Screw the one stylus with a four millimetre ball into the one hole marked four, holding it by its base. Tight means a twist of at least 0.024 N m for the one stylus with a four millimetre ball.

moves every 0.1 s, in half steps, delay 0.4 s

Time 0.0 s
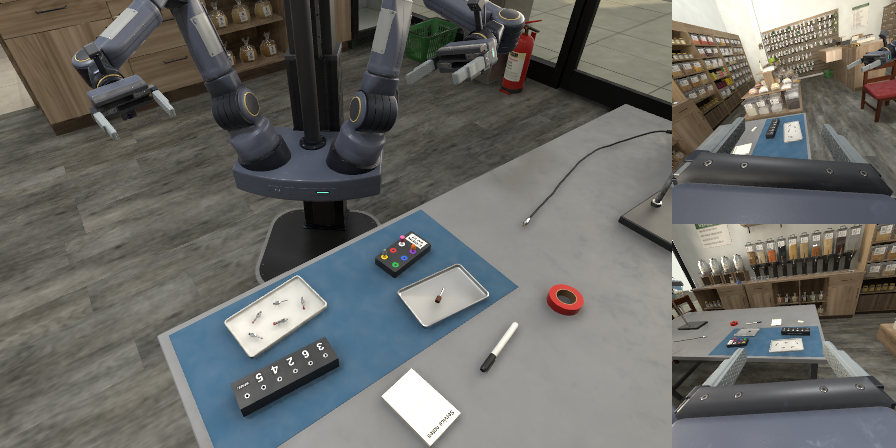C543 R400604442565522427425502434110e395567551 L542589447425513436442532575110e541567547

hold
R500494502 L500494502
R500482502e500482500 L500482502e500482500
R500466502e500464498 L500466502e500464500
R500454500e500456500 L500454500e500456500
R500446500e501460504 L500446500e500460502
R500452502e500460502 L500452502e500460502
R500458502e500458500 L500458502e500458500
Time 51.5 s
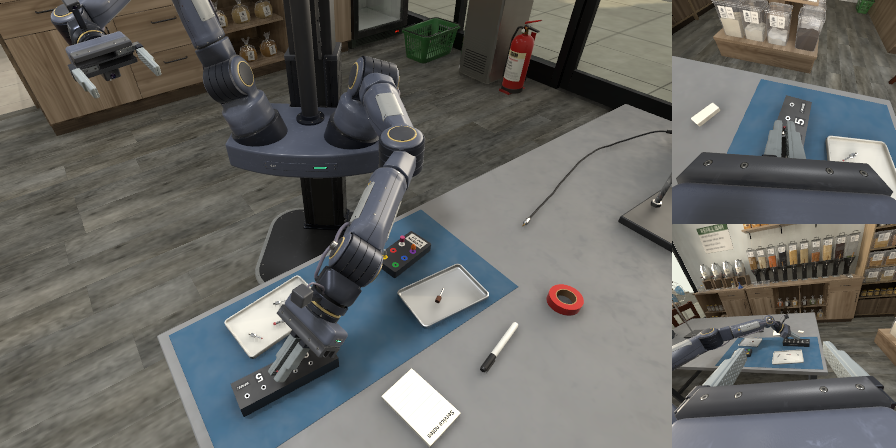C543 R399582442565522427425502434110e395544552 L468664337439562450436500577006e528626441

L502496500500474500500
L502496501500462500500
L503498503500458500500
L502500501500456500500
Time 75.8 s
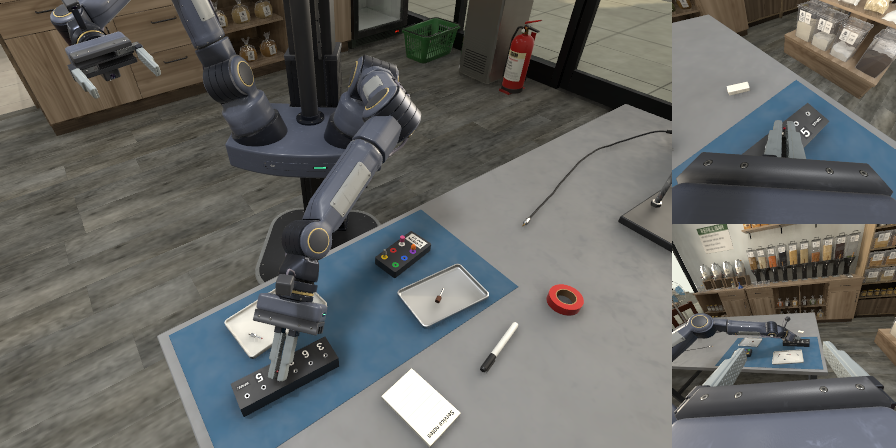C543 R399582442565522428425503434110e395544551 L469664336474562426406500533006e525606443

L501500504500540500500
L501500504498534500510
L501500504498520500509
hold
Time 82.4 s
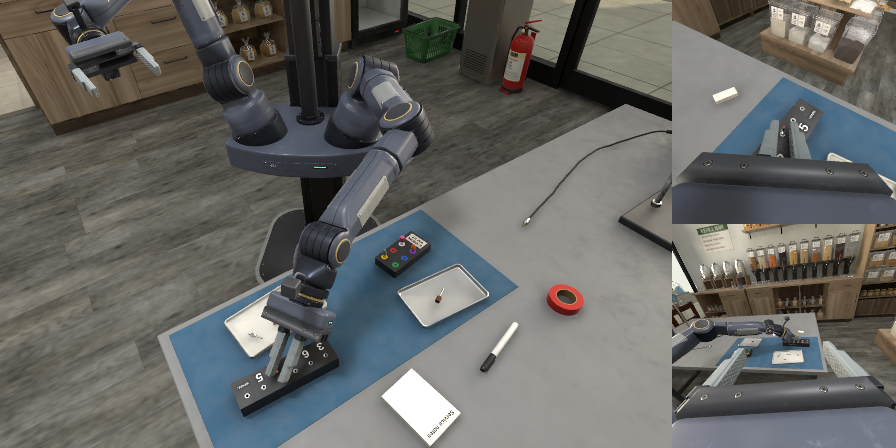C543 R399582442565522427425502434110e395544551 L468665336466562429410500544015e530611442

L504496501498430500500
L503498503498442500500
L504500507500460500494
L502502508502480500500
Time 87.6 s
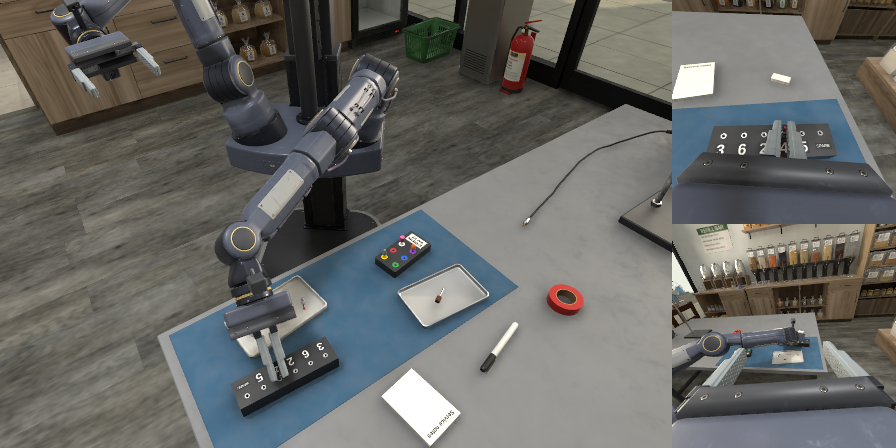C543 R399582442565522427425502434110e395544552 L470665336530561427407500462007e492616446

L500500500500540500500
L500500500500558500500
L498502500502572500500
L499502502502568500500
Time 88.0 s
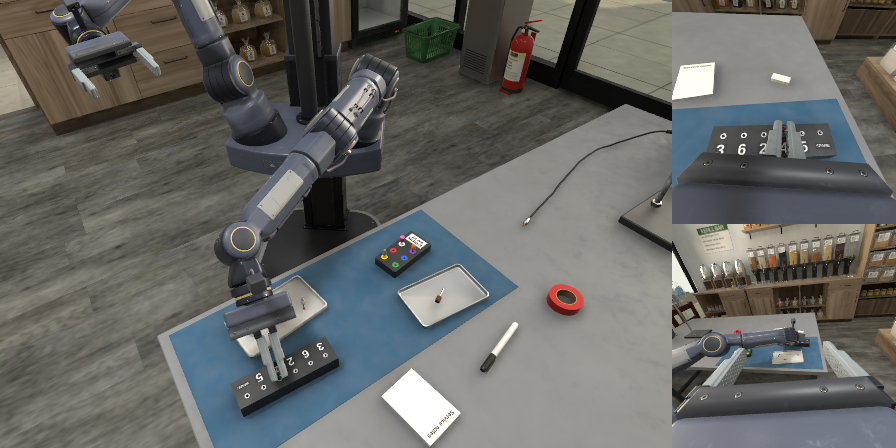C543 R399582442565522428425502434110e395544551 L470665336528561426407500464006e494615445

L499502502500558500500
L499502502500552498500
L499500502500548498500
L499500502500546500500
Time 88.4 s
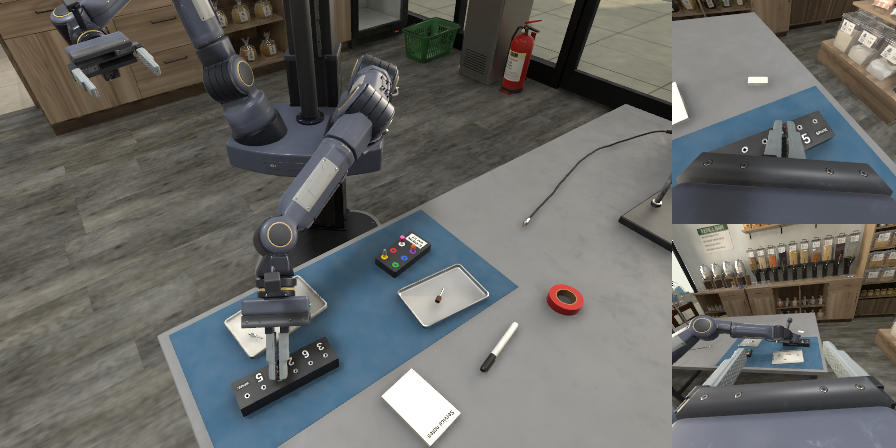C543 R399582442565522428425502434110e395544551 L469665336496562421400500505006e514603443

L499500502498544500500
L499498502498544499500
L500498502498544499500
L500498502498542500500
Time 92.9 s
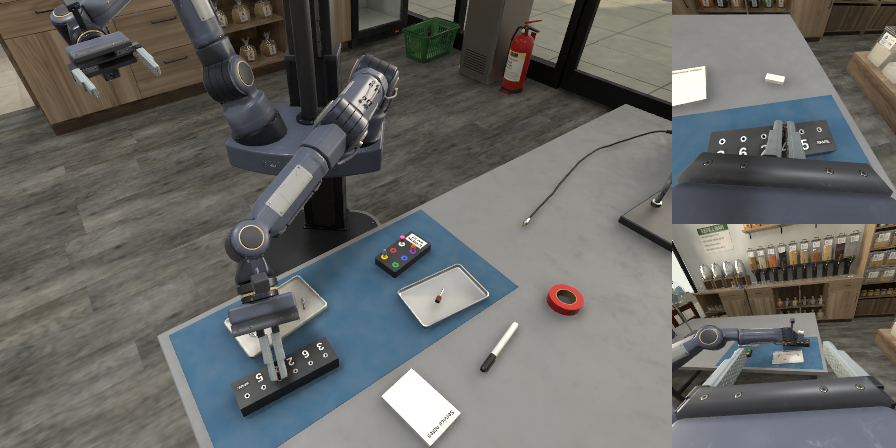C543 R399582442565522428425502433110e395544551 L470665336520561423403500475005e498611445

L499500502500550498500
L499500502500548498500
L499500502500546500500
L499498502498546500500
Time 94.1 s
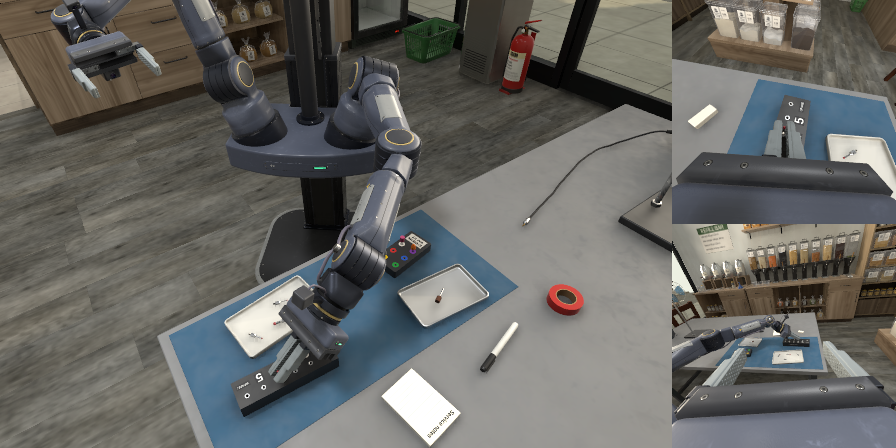C543 R399582442565522427425502434110e395544551 L468665337438562452439499579006e527627441

L504496499500472498500
L502498501500462500500
L500498502500458500500
L502498501500456500500e507438504
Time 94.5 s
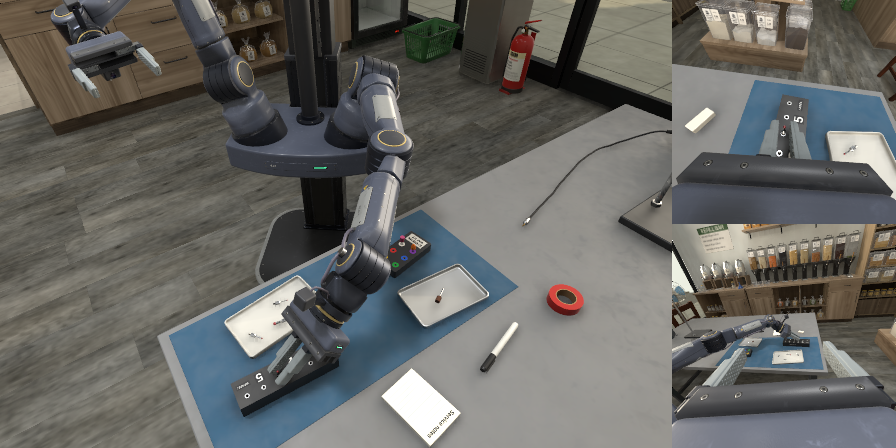C543 R399582442565522428425502434110e395544551 L468665337437561453440500580015e523627441

L502498501500454502500
L502500501500454502500
L502500501500452500500
L504498501500452500500
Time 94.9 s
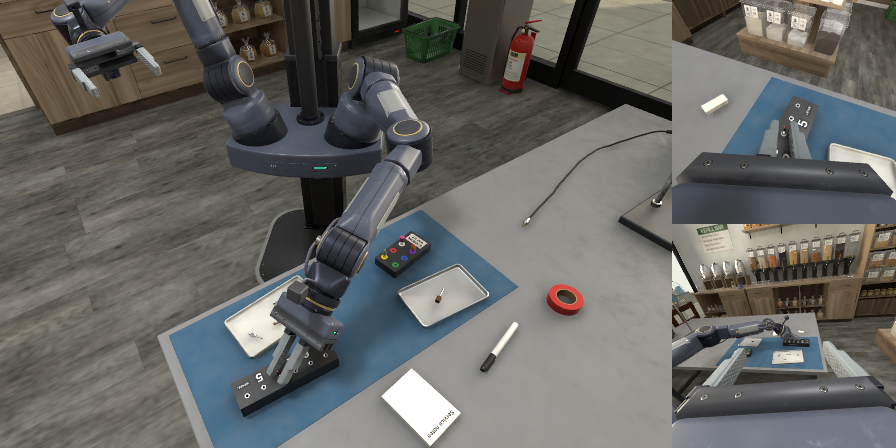C543 R399582442565522427425502434110e395544551 L468665336453562437420501560015e534622442

L506496500500448502500
L508498500500436502500
L504496501500424500500
L503496503500434500500
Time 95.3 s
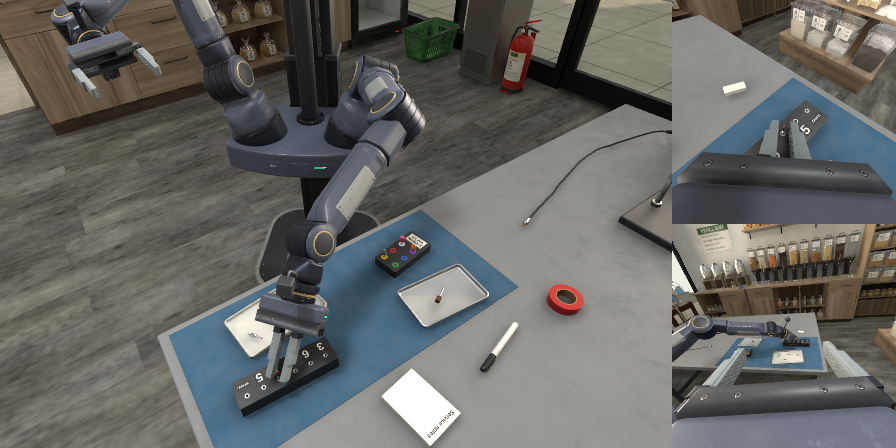C543 R399582442565522427425502434110e395544551 L469665336478562425404501529015e526607442

L503498505500448500494
L505500505500466500500
hold
L503500505500496500500
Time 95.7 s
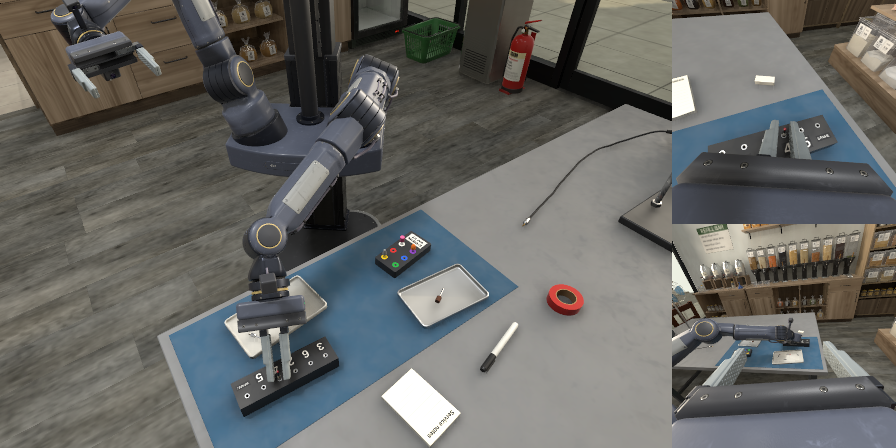C543 R399582442565522427425502434110e395544551 L469665336515561423402500481015e506606444

hold
L503500503500500500497
hold
hold
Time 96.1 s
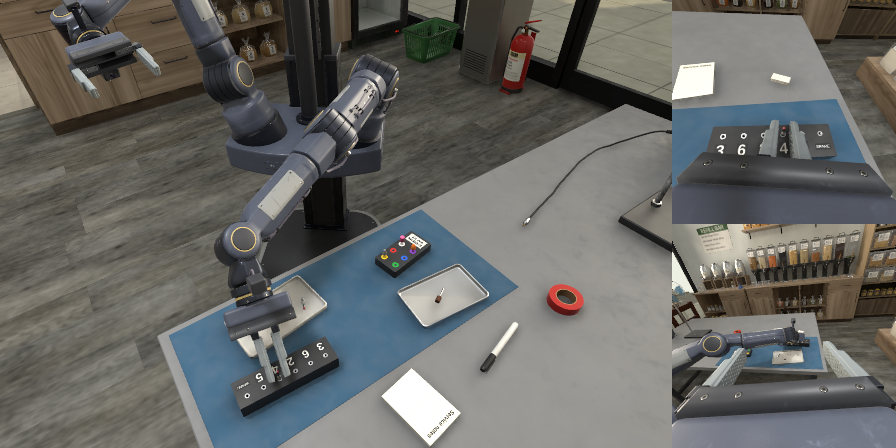C543 R399582442565522427425502434110e395544551 L470665336530561427407500462011e492617446

L502500501
L502500501500510500497
L500500500500528500500
L500500500500546500500
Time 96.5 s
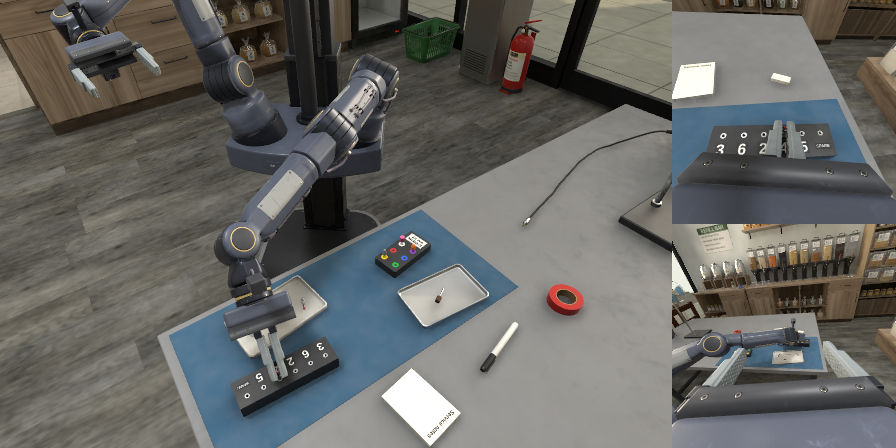C543 R399582442565522427425502434110e395544551 L470665336530561427408500462005e492617446

L500500500500564500500
L499500502502572500500
L499500502502564500500
L499500502500554500500
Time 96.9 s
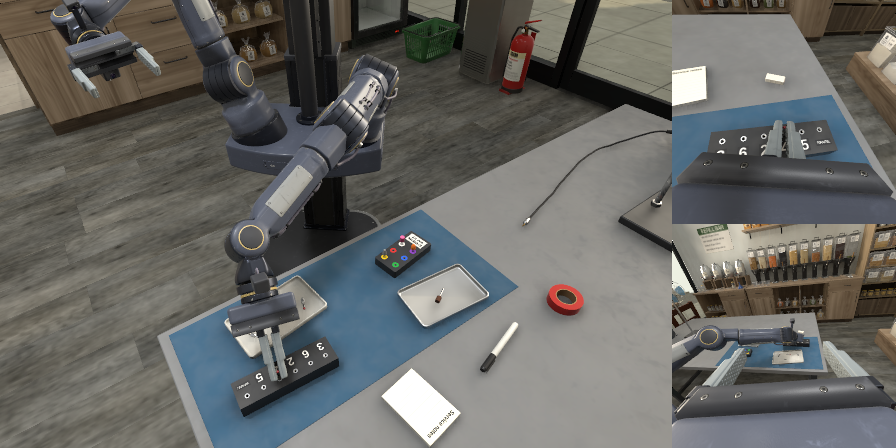C543 R399582442565522428425502433110e395544551 L470665336520561423403500475005e498611445

L499500502500550498500
L499500502500548498500
L499500502498546500500
L499498502498546500500
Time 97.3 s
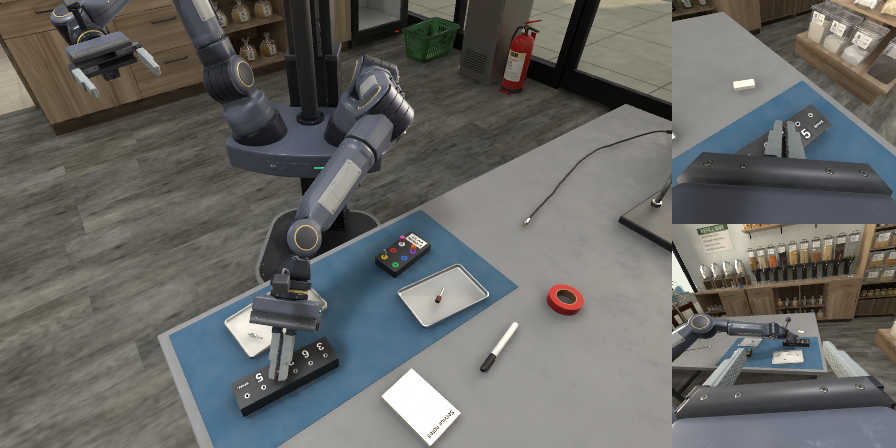C543 R399582442565522428425502434110e395544551 L469665336481562424403500524005e520604443

L499498502498546500500
L500498502498542500500
L500498502498538500500
L501498504498526500500
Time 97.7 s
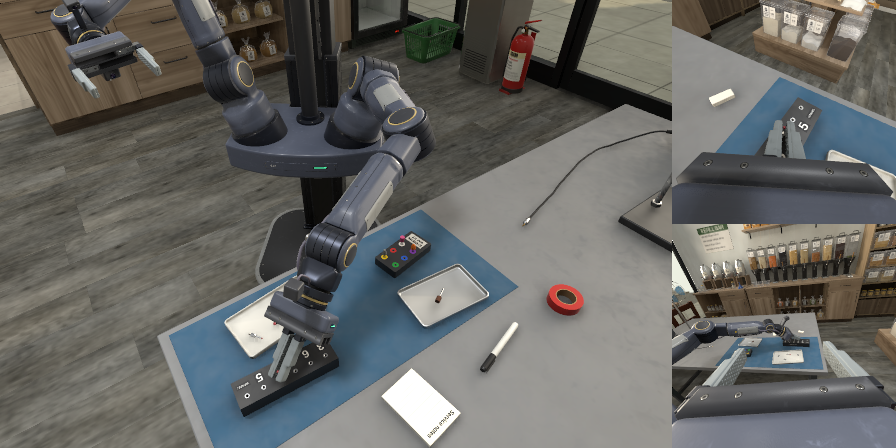C543 R399582442565522428425502433110e395544551 L468665336455562435418500557005e533616442

L500500502498510500500
hold
hold
L502500501500500498510
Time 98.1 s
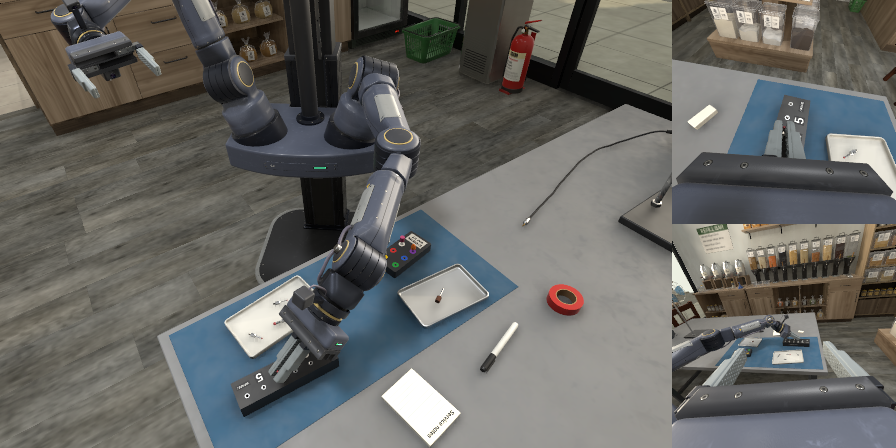C543 R399582442565522427425502434110e395544551 L468665337437561452439500579005e527626441

hold
hold
hold
hold
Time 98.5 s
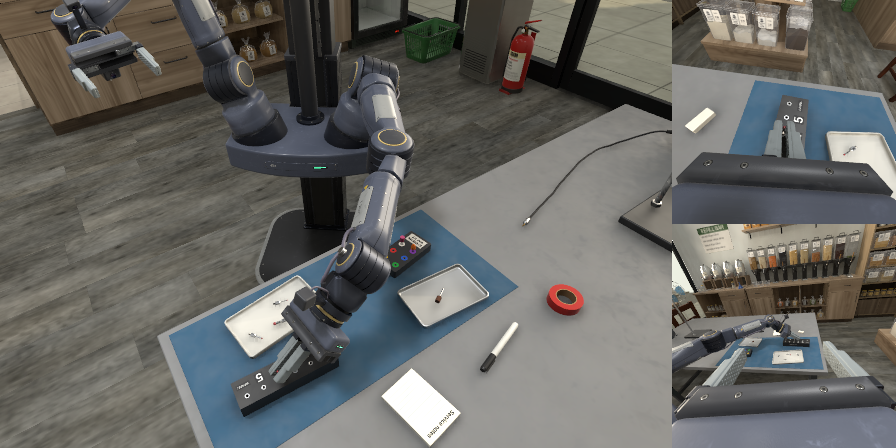C543 R400582442565522428425502433110e395544551 L468665337436561453441500581006e523627441

L499496504
L499496504500498500500
L502496501500488500500
L502496500500472500500
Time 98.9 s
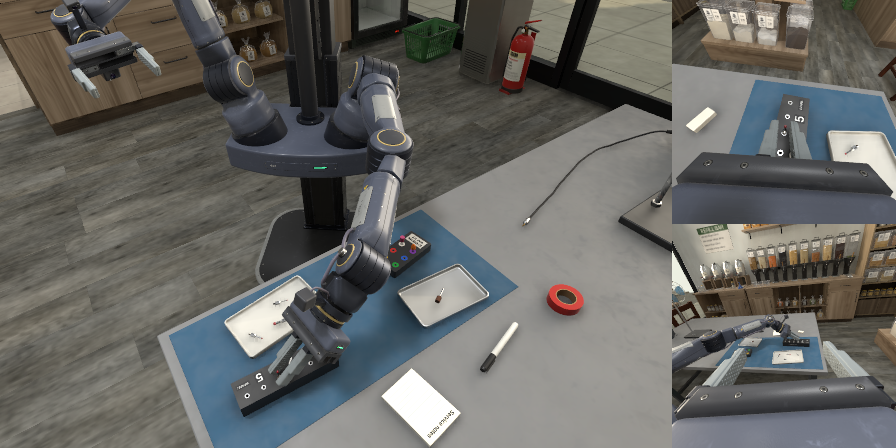C543 R399582442565522427425502434110e395544551 L468665337437562453441500581015e523627441

L502496500500462500500
L500498502500458500500
L502500501500456500500
L503500503500454502500
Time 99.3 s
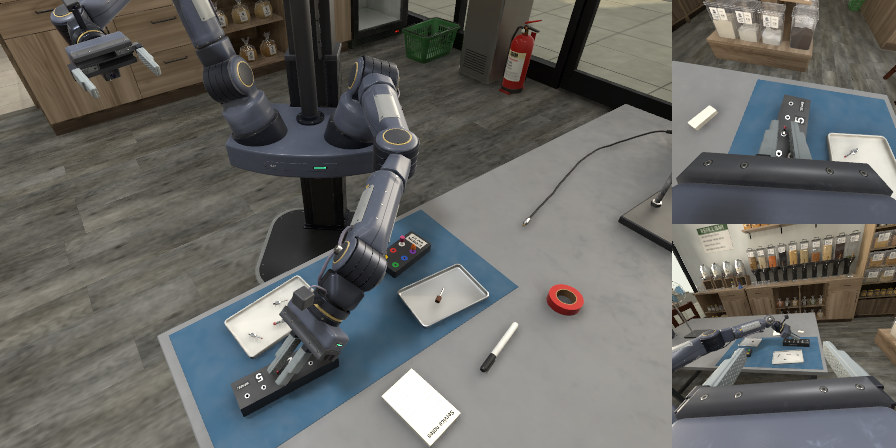C543 R399582442565522428425502434110e395544551 L468665336440562449435500576015e526627441

L502498501500452502500
L502498501500452502500
L504498501500452500500
L506496500500446500500
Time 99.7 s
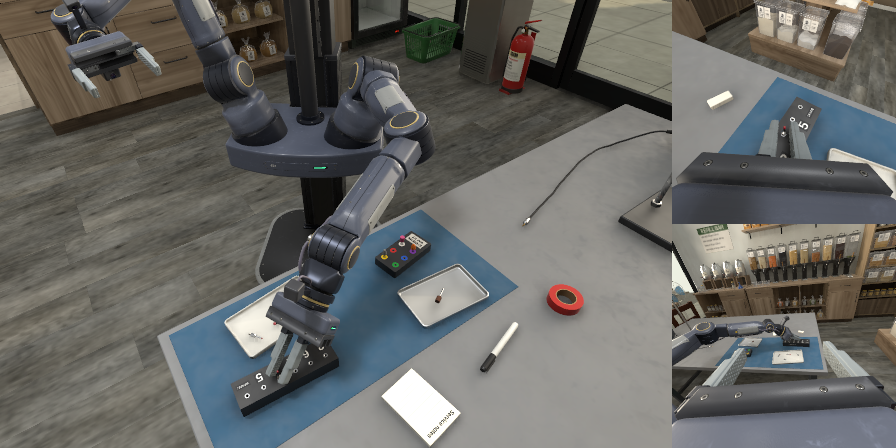C543 R399582442565522427425502434110e395544551 L468665336459562433415501552015e533618442

L506496500500434502500
L506498500500426502500
L505498503500436500500
L503500505500448500494
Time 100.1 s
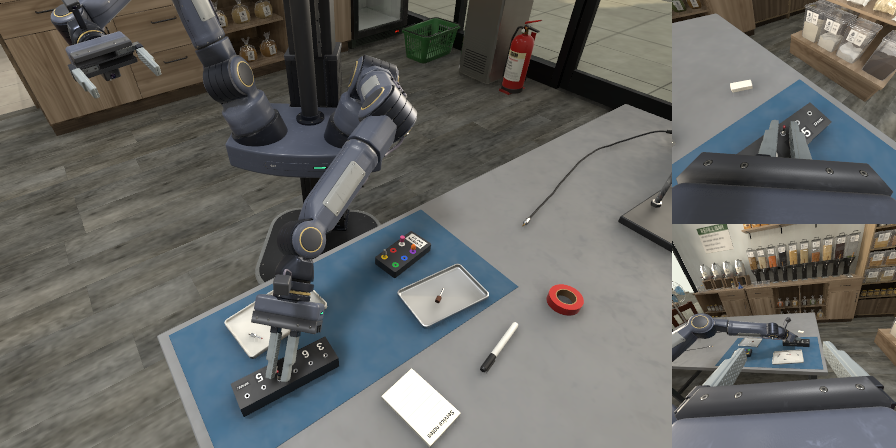C543 R399582442565522427425502434110e395544551 L469665336485562423402501519015e522604443

L504502507500466500500
L502504508500486500494
L503500505500496500497
hold
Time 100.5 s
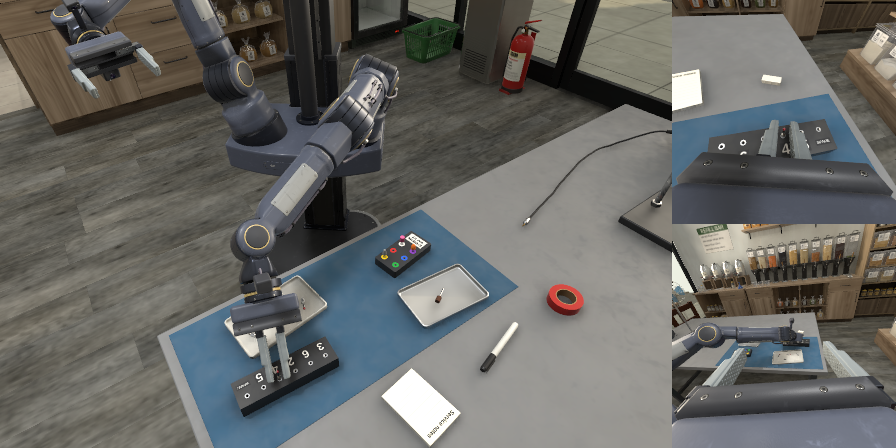C543 R399582442565522427425502434110e395544551 L470664336522561424404500472015e501609444

hold
L502498501500500500497
L502498500500514500500
L500498500500532500500
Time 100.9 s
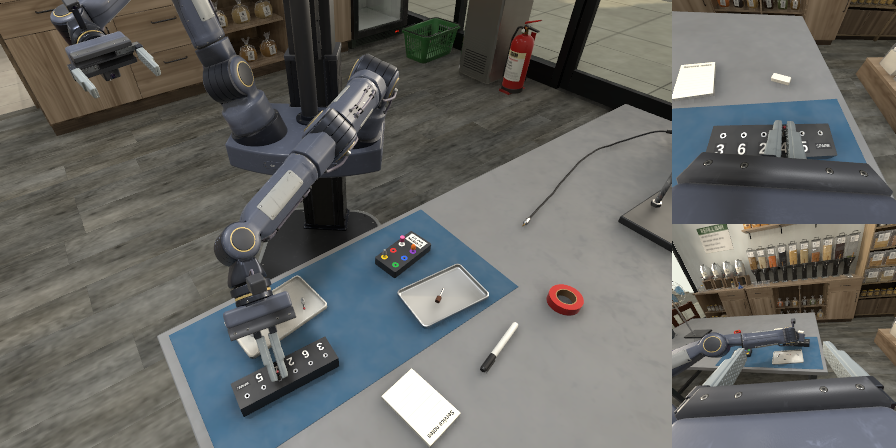C543 R399582442565522427425502434110e395544551 L470665336530561427408500462006e492617446

L500500500500546502500
L500500500500564500500
L499500502502572500500
L499500502502564500500
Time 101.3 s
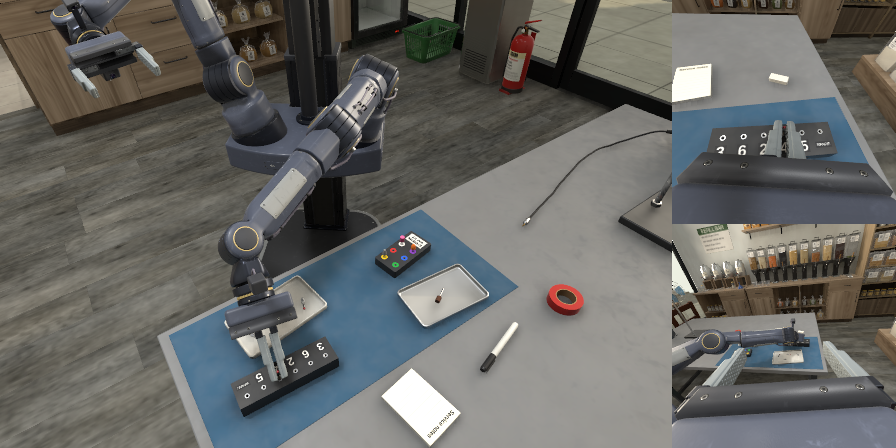C543 R399582442565522428425502433110e395544551 L470665336525561425405500469006e495615445

L499500502500554498500
L497500503498550499500
L499500502498548500500
L499500502500546500500
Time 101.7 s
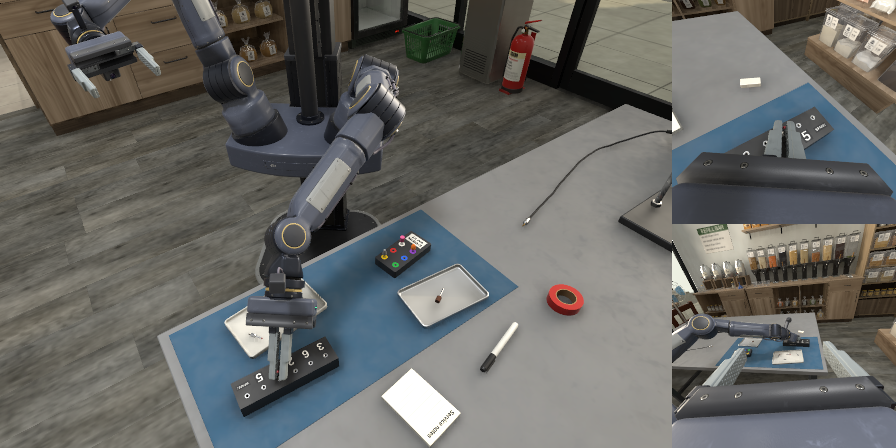C543 R399582442565522428425502434110e395544551 L469665336488562423401499515006e516603443

L499498502500546500500
L499498502498544500500
L500498502498542500500
L500498502498538499510
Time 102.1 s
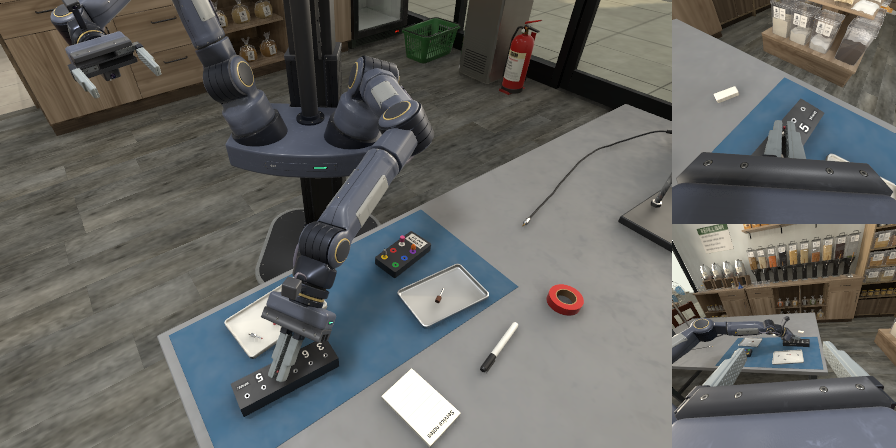C543 R399582442565522428425502433110e395544551 L468665336460562432414500550006e531612442

L501500504498526500509
hold
hold
hold
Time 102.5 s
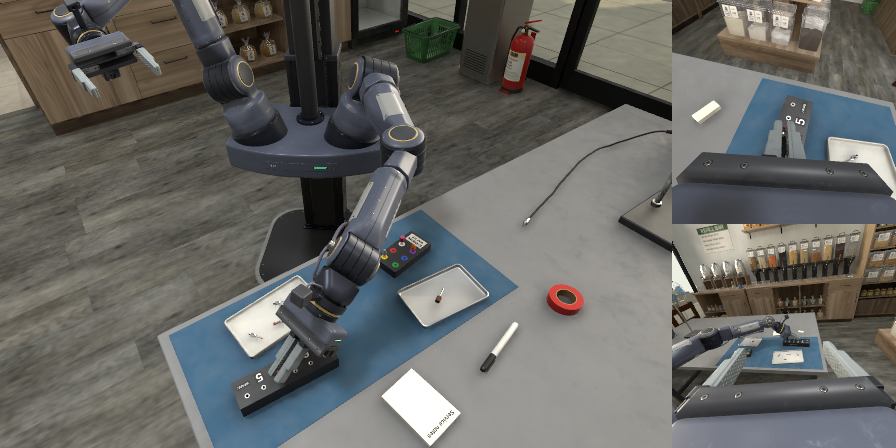C543 R399582442565522427425502434110e395544551 L468665337440562449435499576006e530625441

hold
hold
L500496500500486500500
L502496500500470500500
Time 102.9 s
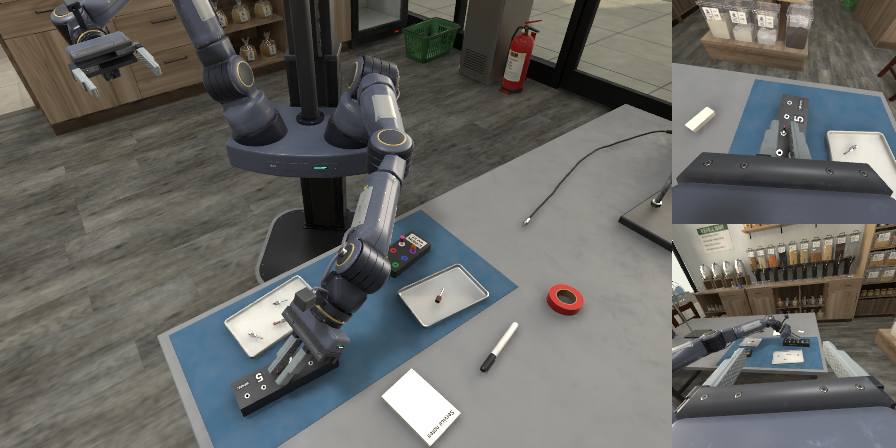C543 R400582442565522428425502433110e395544551 L468665337436562453441500580015e523627441

L504496501498462500500
L502498501498458500500
L500500502500454500500
L500500502500454500500
L502498501500454502500
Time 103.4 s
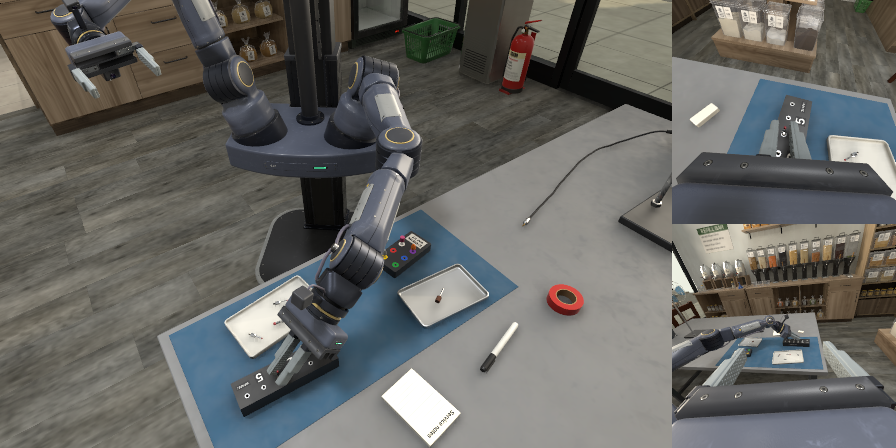C543 R399582442565522428425502434110e395544551 L468665336442562447432500573015e530625441

L504498501502452501500
L504496501500450502500
L506496500500446500500
L506498500500434500500
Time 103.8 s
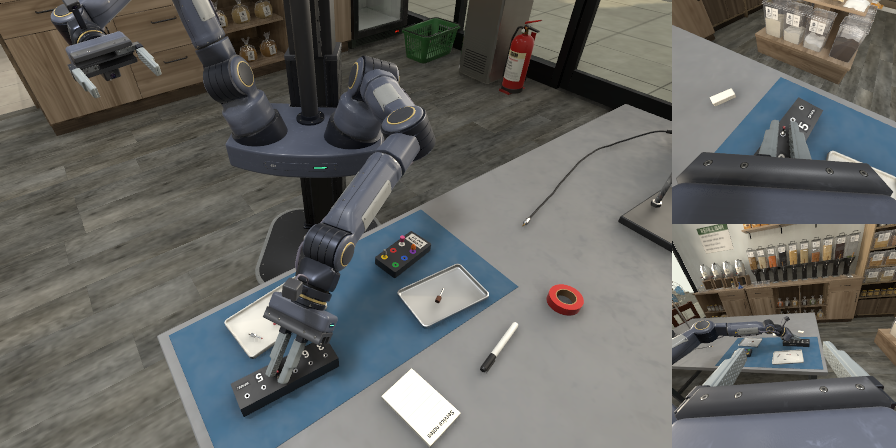C543 R399582442565522427425502434110e395544551 L468665336463561430412501548015e531613442

L504498501500426500500
L503498503500436500500
L504500507500450502494
L506502507500468502500
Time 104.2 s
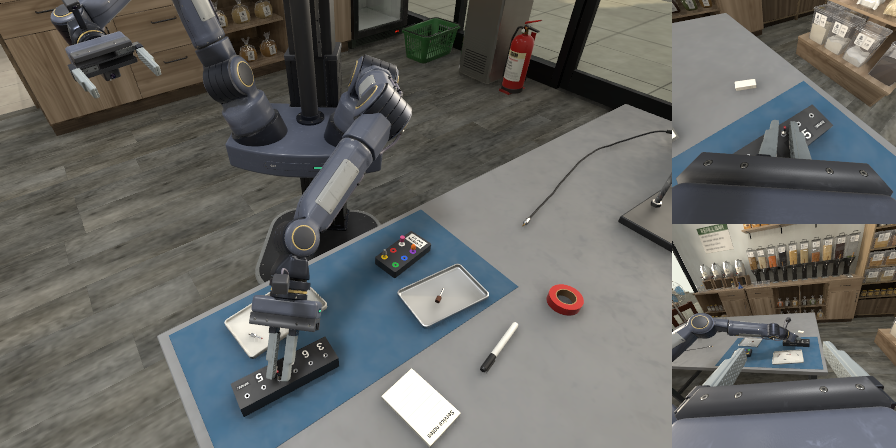C543 R399582442565522427425502434110e395544551 L469665336490562422401500513015e517603443

hold
hold
hold
L503500503500500500497
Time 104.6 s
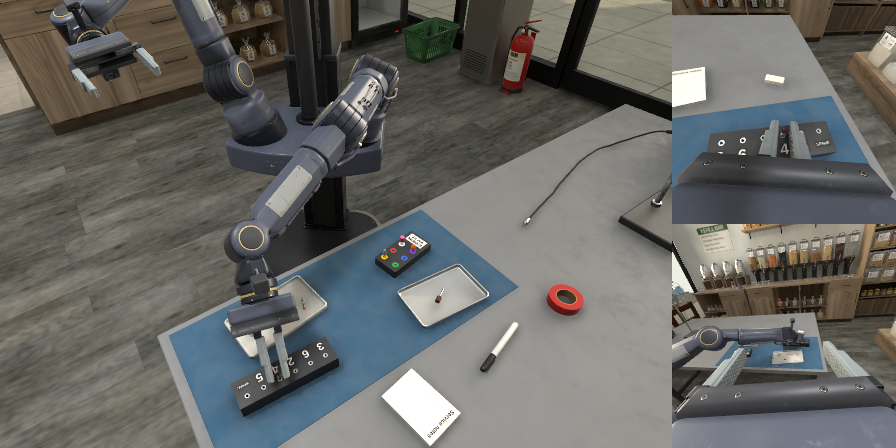C543 R399582442565522427425503434110e395544551 L470664336526561425406500467015e496613445

hold
L503498503
L503498503500502500500
L500498502500514500497
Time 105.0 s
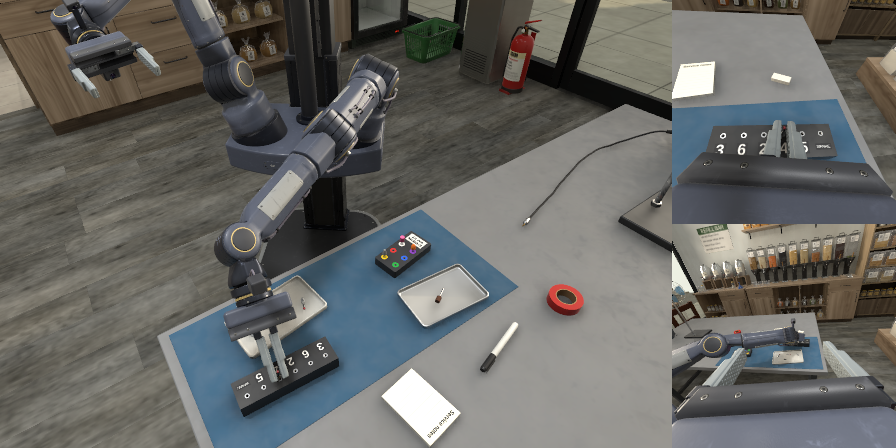C543 R399582442565522427425502434110e395544551 L470665336530561427408500462007e492617446

L500498502500532500500
L500498500500548500500
L499500502502566500500
L499500502502572500500
